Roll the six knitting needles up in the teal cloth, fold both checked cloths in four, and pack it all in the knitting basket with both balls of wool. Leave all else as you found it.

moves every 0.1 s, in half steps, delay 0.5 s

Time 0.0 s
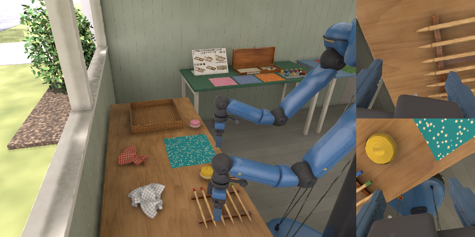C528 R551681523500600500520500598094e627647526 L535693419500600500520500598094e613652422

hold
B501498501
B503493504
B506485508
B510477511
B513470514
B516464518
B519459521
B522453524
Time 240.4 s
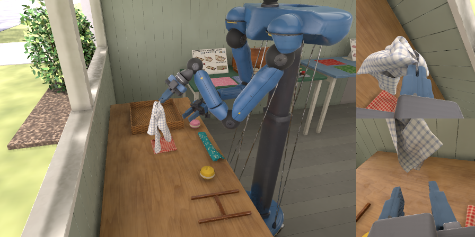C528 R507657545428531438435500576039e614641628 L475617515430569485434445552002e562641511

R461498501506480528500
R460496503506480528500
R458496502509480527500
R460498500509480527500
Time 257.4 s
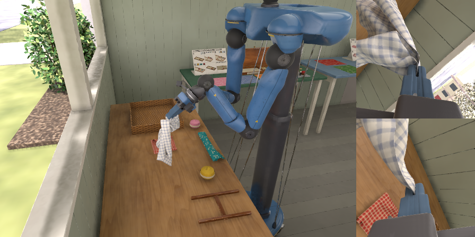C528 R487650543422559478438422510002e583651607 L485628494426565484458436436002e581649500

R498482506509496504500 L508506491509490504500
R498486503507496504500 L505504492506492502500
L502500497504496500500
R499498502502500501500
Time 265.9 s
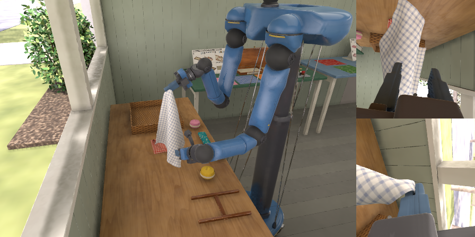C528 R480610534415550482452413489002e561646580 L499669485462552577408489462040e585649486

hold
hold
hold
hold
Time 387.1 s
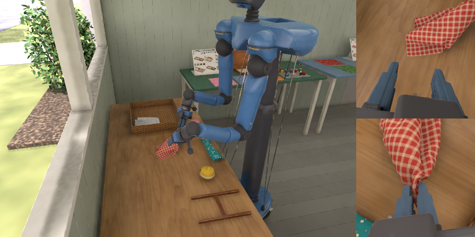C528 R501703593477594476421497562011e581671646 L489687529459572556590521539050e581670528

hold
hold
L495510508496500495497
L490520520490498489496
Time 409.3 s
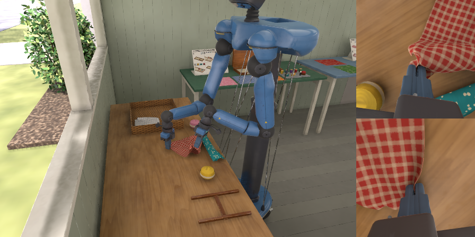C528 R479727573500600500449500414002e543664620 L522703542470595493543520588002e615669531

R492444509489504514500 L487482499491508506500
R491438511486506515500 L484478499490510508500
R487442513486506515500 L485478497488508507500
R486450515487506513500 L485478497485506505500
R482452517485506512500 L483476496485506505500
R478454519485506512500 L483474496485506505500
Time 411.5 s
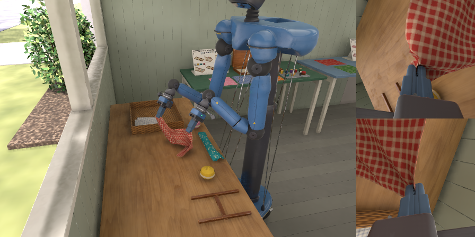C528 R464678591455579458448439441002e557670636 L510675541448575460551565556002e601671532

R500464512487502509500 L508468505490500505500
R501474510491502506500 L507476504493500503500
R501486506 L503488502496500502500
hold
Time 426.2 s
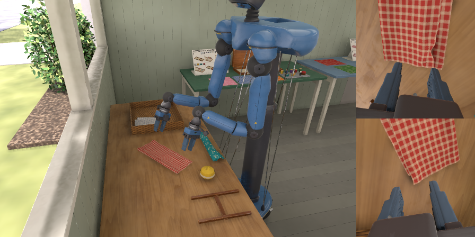C528 R463706593469591473425459448041e554669634 L507705538469591473574540553040e599671534

R512500477495528485500 L468498501500526486500
R511502479497528486500 L468498501500526486500
R512502477496528488500 L468498501501526487500
R514502478496526488500 L470498502501526487500
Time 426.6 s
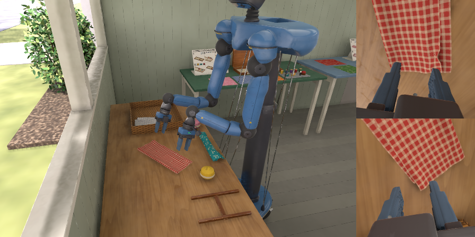C528 R465706589473593476413466466041e553669633 L500705538475594478586532540043e590671536

R513502480498526489500 L469500504502526489500
R513504480498528492500 L469504504503528492500
R514508478498528492500 L468508505504530493500
R515510476498528492500 L465512506504532493503
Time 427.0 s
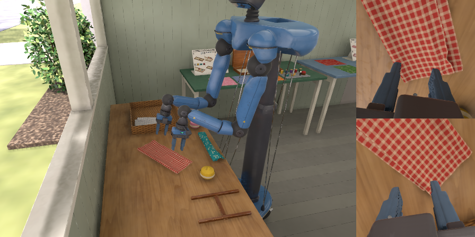C528 R467707584478595479404475488044e550668630 L493704538482597483595522521043e579670537

R518514476500530493500 L463516505505534492500
R518516476500530493500 L462518507505534492500
R518516476499530490500 L464520508505534492500
R518516476499530490500 L464520508505536492500
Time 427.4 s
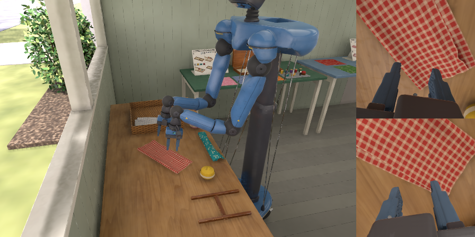C528 R470707579481597482402483509044e549668628 L486705539487598488599513501043e570668538

R518518476498530492500 L464520508505534492500
R517518478497528493500 L465522506504532493500
R517518480500524493500 L470520507504530493500
R515516481500522493503 L472518506506528494500
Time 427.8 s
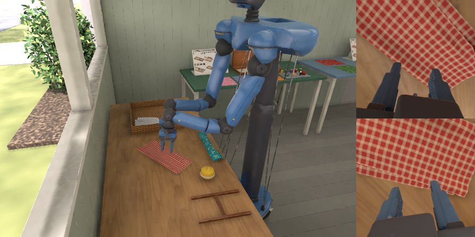C528 R474711574483598485406489532044e549667626 L477708540491599494597507476046e561665537

R514514483499522494500 L475516505505524496500
R511512486499518494500 L479514503502520497500
R509508489499514497500 L483512504502516497500
R507504493499510497500 L489508502502512497500
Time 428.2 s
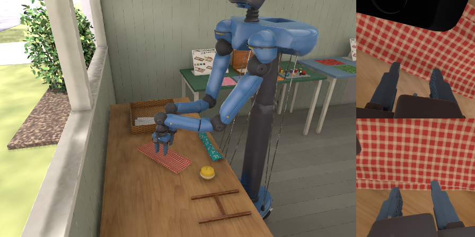C528 R478715568487598488415495553044e549667623 L469714541498600500587502451046e551660537

L494502501
R501500498
hold
hold
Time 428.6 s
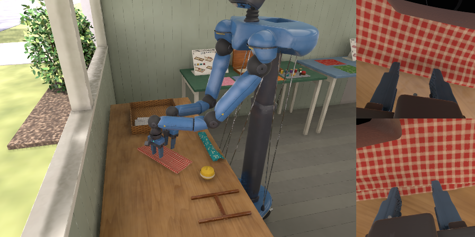C528 R481718564490599490425499566047e548666621 L464717542502600503576500435046e542654537

R502506501 L500506500
R501512503 L500512500
R501518503 L500518500
R502522501 L500522500
R502522501 L503522499
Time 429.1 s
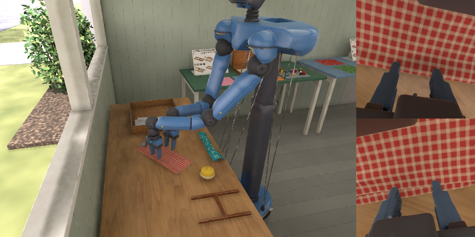C528 R482719563491599490428500569047e548666621 L462719543504600504573500431046e539652537

R502520501 L503520499
R502516501 L503518499
R500512500 L503520499
L503520499
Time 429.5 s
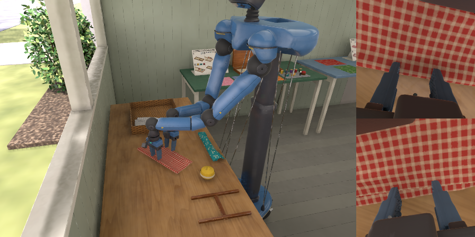C528 R482721564491599490428500569047e549666621 L462721543504600504573500431046e539652537

R498504499500500500497
R498504499500500500496
R500504500500500500509
hold
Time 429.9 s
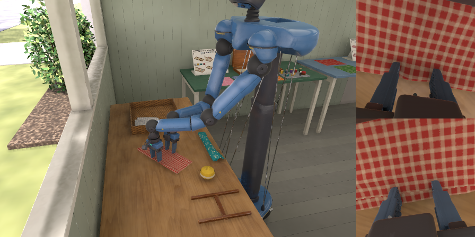C528 R483726564491599490428500569047e549666621 L462724543503600503573500431046e538651537

hold
hold
hold
hold
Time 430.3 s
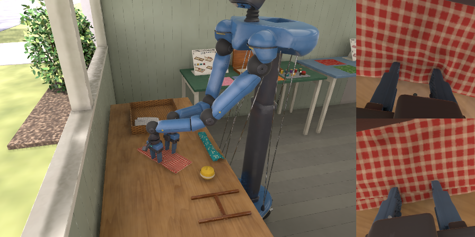C528 R482726564490599490428500569046e549666621 L462726543504600503573500431046e538651537

R499504502501500498497 L500502500500500500497
hold
hold
R502504501500500500508 L500502500500500500496
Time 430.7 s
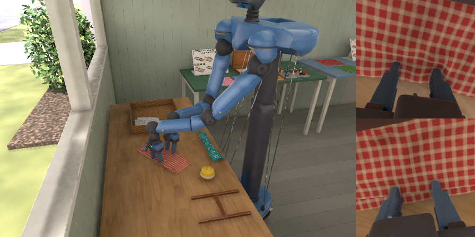C528 R482726564490599489428500569046e549666621 L462726543504600504573500431046e538651537

R502504501500500500497 L500502500500500500508
L500502500500500500497
hold
R500504500500500500508
R500504500500500500497
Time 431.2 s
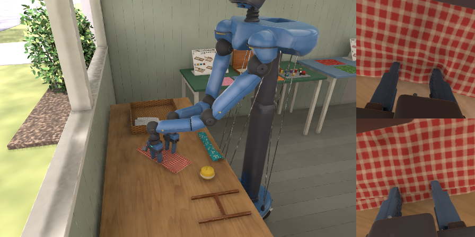C528 R482726564491599490428500569043e549666621 L462726543503600504573500431046e538652537

L500502500500500500497
hold
R502504501500500500508 L500502500501500498497
R502504501500500500497
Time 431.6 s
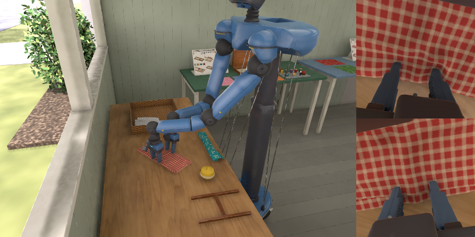C528 R482726564490599490428500569040e549666621 L462726543503600504573500431044e538652537

L500502500500500500497
hold
R499504502500500500497 L500502500500500500497
hold
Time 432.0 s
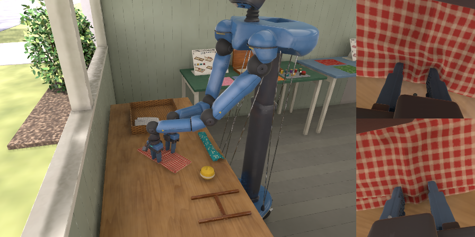C528 R482726564490599490428500569037e549666621 L462726543503600503573500431036e539652537

R500504500501500498497 L500502500500500500497
hold
R502504501500500500497 L500502500500500500497
hold
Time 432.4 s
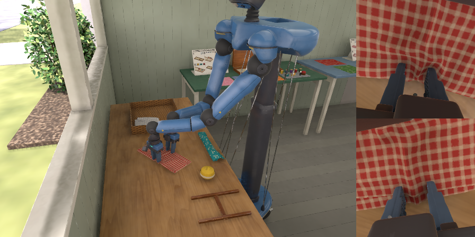C528 R482726564490599490427500569034e549666621 L462726543503600504573500431031e538652537

R502504501500500500497 L500502500500500500497
hold
R501504503500500500497 L500502500500500500497
hold
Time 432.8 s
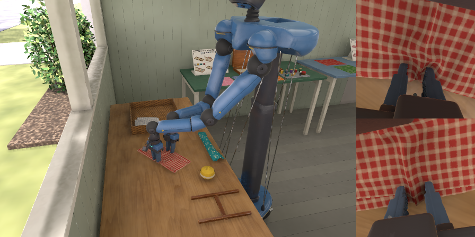C528 R482726564491599490427500569028e549666621 L462726543503600504573500431025e539652537

R500504500501500498497 L500502500500500500497
hold
R502504501500500500497 L500502500501500498497
hold
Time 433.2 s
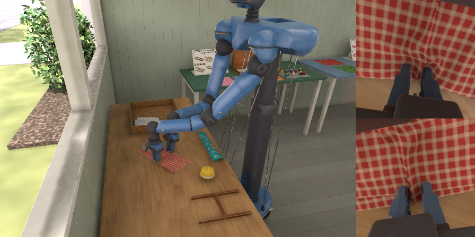C528 R482726564490599490427500569022e549666621 L462726543503600504573500431019e539652537

R502504501500500500497 L500502500500500500497
hold
R502504501501500498497 L500502500500500500497
hold
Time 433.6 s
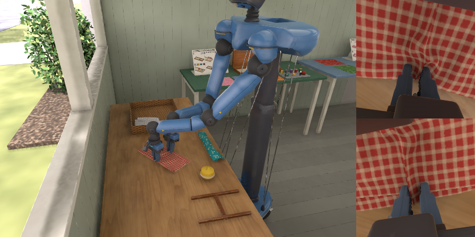C528 R482726564491599490427500569017e549666621 L462726543503600504573500431014e539652537

R499504502500500500497
hold
hold
hold
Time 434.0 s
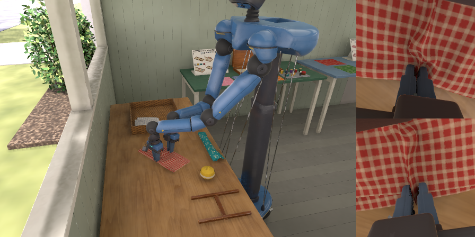C528 R482726564490599489427500569011e549666621 L462726543504600504573500431006e538652537

hold
R500494500500500500505 L500490500
R502480501 L500478500
R502468501 L499466502
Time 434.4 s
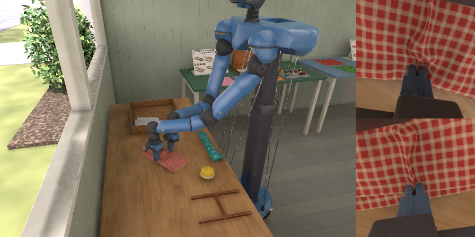C528 R482726564490599490427500569003e549666621 L462726543504600504573500431002e538652537

R500462500 L499460502
R500460500 L499458502
R499460502502500501500 L498460499
R496458502502498501500 L497458501502498501500
R494456501502498501500 L497456501
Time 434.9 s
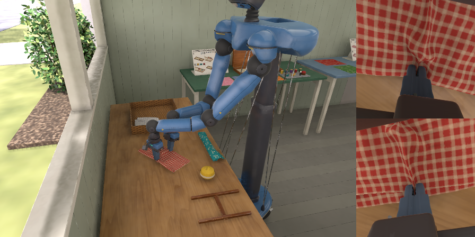C528 R482723564490599489427500569003e549667622 L462723543504600504573500431002e539652537

R494458501503498502500 L497458501502498501500
R496460502503496502500 L497462501501496503500
R496468502 L498468499501496503500
R496478502502498501500 L500478500502498501500
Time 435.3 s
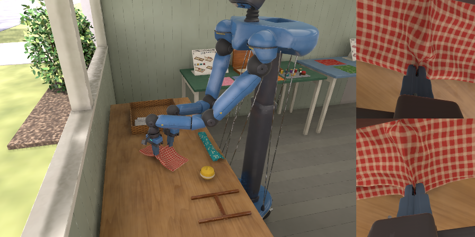C528 R482714564490599490427499569003e549666621 L462714543503600504573500431002e540653537

L500488500
R500498500
hold
hold
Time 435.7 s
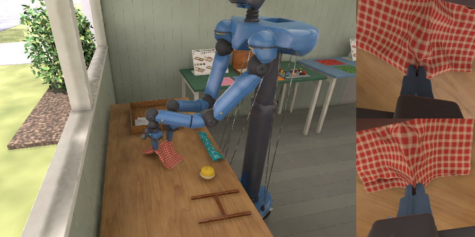C528 R481705564488599491426497567003e547666620 L461705543501600505575503433002e540653537

L500500500
R499490502502498501500 L499492502502498501500
R495476504502496504500 L496476502504496505500
R488460507506494506500 L493460503506494506500
R485448509506490509500 L493450503506490509500
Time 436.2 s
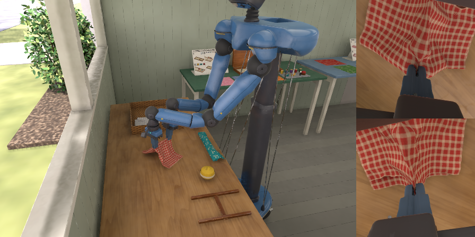C528 R481703565488599492425496566003e547665619 L461703543501600506575503434002e540653537

R482444512508488510500 L492444505508488510500
R483448515510488511500 L493446507510488511500
R480454516510486511500 L490454508508486510500
R476460518508484510500 L489462510506484509500
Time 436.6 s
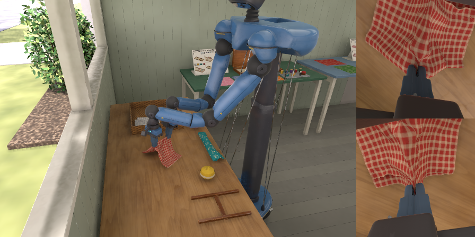C528 R480700565486599493424494565003e546665619 L461699543499600508576506435002e540653537

R473466523505482510500 L487466513503482509500
R471470527503480509500 L488470518503480509500
R469472530503480509500 L488472523505480510500
R467472533505480510500 L487472525505478510500
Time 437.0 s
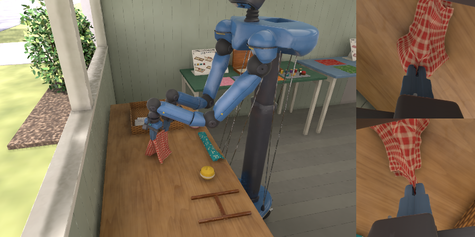C528 R476688568479598497419484557003e544664617 L459687544490599513581516443002e541654536

R465474537505478510500 L485474526505478510500
R465474537504478512500 L484476528504478512500
R463476538504480512500 L485476531505478510500
R463478538505480510500 L485476531505480510500
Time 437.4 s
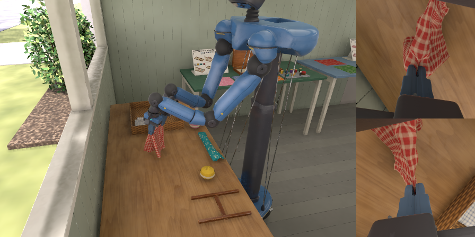C528 R469681573472596497413476544003e542663617 L456680548480597515587524456002e541654537

R463478538505478510500 L486476534503480509500
R464478541503476509500 L486478536502476508500
R462476544500476507500 L486478541499474509500
R458476547499474509500 L484478547499474509500
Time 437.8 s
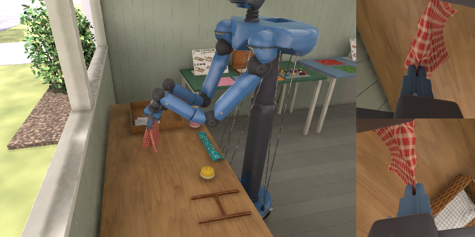C528 R461675581465593495410467528003e539663620 L453675554470594514590533473002e542654539

R456478550499474509500 L482478550500474507500
R458478551500474507500 L484478551500474507500
R460480548500476507500 L486480548500476507500
R465482544500478507500 L486482543500478507500
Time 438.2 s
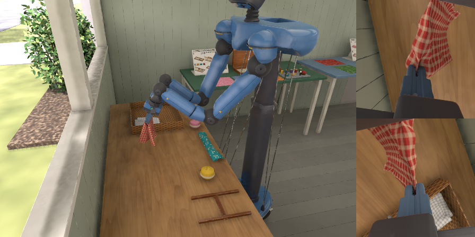C528 R453670590459591491409460511003e537663623 L449670561461592510591540489002e542654543

R470484535500482507500 L489484536498482506500
R478488526501488506500 L492488528500488504500
R486492517501492503500 L495492518501492503500
hold
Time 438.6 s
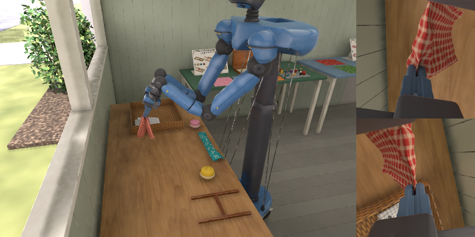C528 R443665601457588482411455493003e531661628 L445665573455589501589545507002e540651551

hold
hold
hold
hold
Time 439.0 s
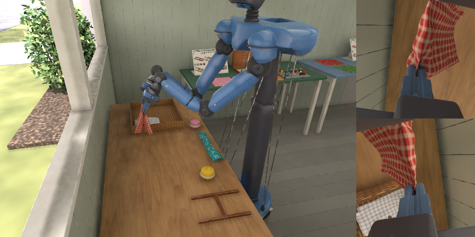C528 R437662609456587476414452482003e527659632 L443662580452587495586548518002e538647557

hold
hold
hold
hold
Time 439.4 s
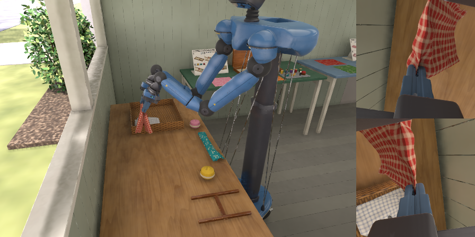C528 R437662609456586476415451482003e526659633 L443662580452587495585548519002e537647558

B500495500
B500488500
B500480500
B500473500
B500466500
B500460500
B500455501
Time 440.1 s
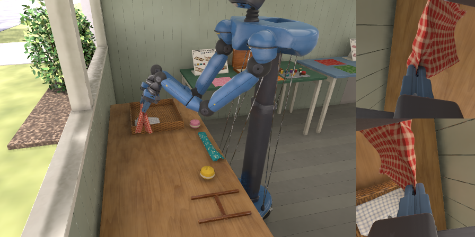C528 R437662609456587476415451482003e526659634 L443662581452587495585548519002e537647558

B500451501
B500448500
B501445500
B501443501
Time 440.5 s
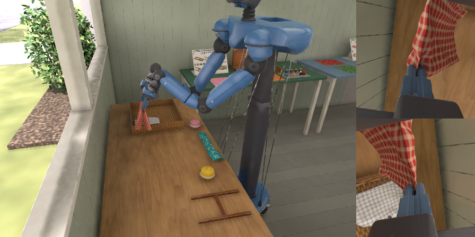C528 R434662620456587476415451482003e523659645 L440662592452587495585548519002e535647569

B500442501
B500442500
B500444500
B500446500
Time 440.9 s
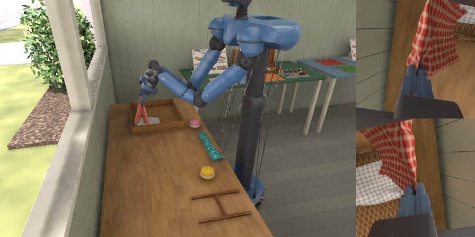C528 R429662641456587476415451482003e519659666 L436662613452587495585548519002e530647590

B500449500
B500454500
B500459500
B500465500
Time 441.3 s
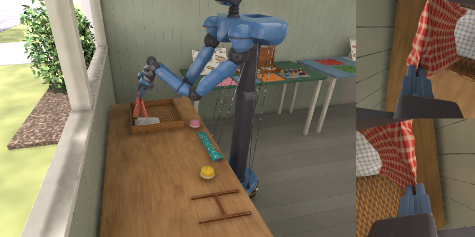C528 R423662667456587476415451482003e513659691 L429662638452587494585548519002e524647616

B500471501
B500478501
B500485500
B500492500
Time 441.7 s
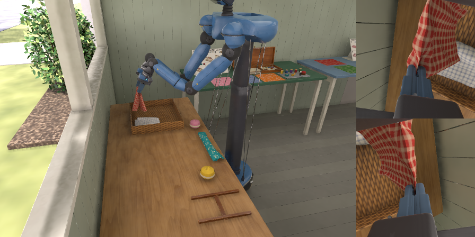C528 R418662689456586476415451482003e508659713 L425662661452587494585548519002e519647638

hold
hold
hold
hold
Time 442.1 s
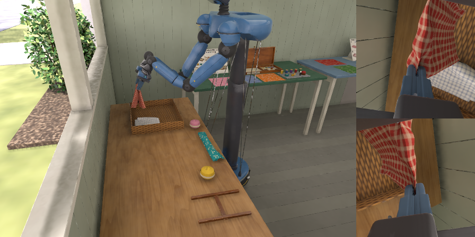C528 R415662702456586475415451481003e504659726 L422662674452587494585548519002e516647651

hold
hold
hold
hold
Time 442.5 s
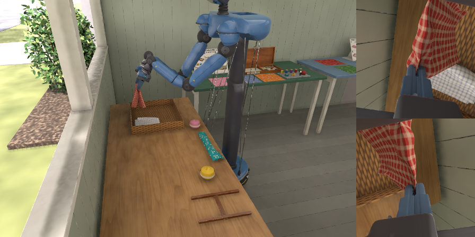C528 R415662703456586476415451481003e504659728 L421662675452587494585548519002e516647653

hold
hold
hold
hold
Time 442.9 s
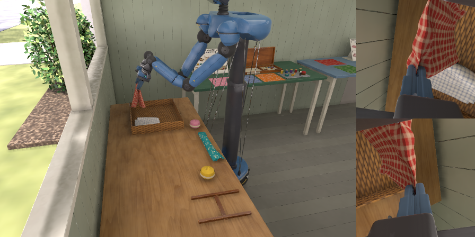C528 R415662703456586476415451481003e504659728 L421662675452587494585548519002e516647653

R488498500499500502500 L488498500499500502500
R475498498500500504500 L476498496500500504500
R464498496500500507500 L464498496498500506500
R456500495499500509500 L456500495497500508500
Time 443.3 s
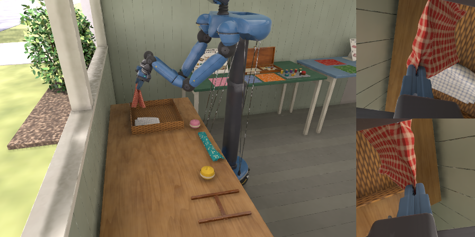C528 R415662703456587476415451481003e504659728 L421662675452587494585548519002e516647653

R451498495497500508500 L449500494499500509500
R448498495497500508500 L448498492499500509500
R448496492498500511500 L448496492498500511500
R449496491498500511500 L451498492498500511500
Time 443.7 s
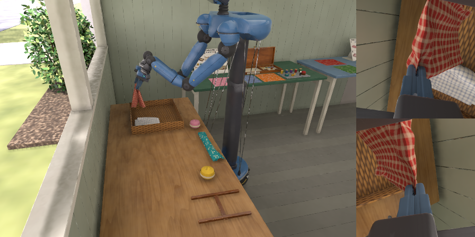C528 R412662703455586475415450481003e503658728 L419661675450587494585550519002e515646653

R449500491498500511500 L450500489498500511500
R449504491498500511500 L448502488498502511500
R448506488498500511500 L448506488498500511500
R448512488498500511500 L448512488498500511500
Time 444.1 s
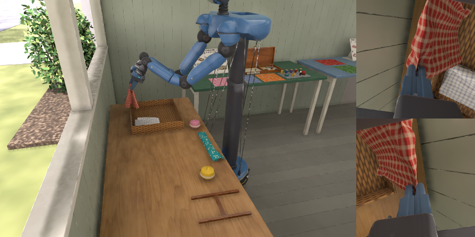C528 R401662702450583474418445482003e498655727 L408662673445583493582555518002e510642653

R458514492498500511500 L458516492499500509500
R471518493499500509500 L471518493499500509500
R486524496500500507500 L483524496
R494532498498500506500 L494530498500500504500
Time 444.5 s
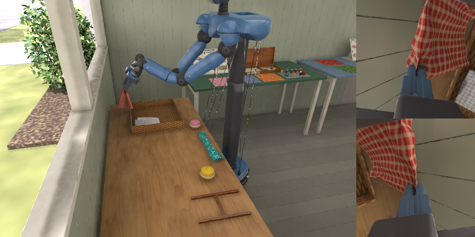C528 R390662700444578473423439483003e493651727 L396662671439579492577561517002e505636652

R498540499 L498538499500500504500
R500542500500502504500 L498546499500500504500
R498538499 L498538499500500504500
R498528499 L500528500
